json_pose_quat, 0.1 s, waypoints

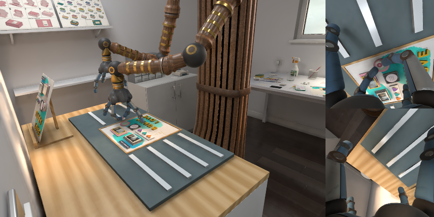R 522 -431 156, 0 0 -100, 100 0 0, 195, tips 0 -110 179, 146 0 158, 0 109 178, -146 0 158. L 603 -127 45, 1 1 -100, -91 -42 -1, 19, tips 0 20 162, 134 0 166, 0 -19 163, -134 0 167. Base. Camera 1046 874 505, -55 -75 -36, -79 60 -6
{"right": {"position": [0.522, -0.431, 0.156], "rotation": [0.002, 0.706, 0.708, -0.001], "gripper": 0.195, "thumb": [0.000, -0.110, 0.179], "index": [0.146, 0.000, 0.158], "middle": [0.000, 0.109, 0.178], "ring": [-0.146, 0.000, 0.158]}, "left": {"position": [0.603, -0.127, 0.045], "rotation": [0.005, -0.844, 0.537, -0.001], "gripper": 0.019, "thumb": [0.000, 0.020, 0.162], "index": [0.134, 0.000, 0.166], "middle": [0.000, -0.019, 0.163], "ring": [-0.134, 0.000, 0.167]}, "base": [0.000, 0.000, 0.000]}

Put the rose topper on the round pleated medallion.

{"right": {"rotation": [0.007, 0.707, 0.708, 0.005], "index": [0.145, 0.000, 0.158], "ring": [-0.146, 0.000, 0.157]}, "left": {"position": [0.603, -0.127, 0.055], "rotation": [0.001, -0.844, 0.537, -0.003], "gripper": 0.005, "thumb": [0.000, 0.018, 0.161], "middle": [0.000, -0.017, 0.161]}}
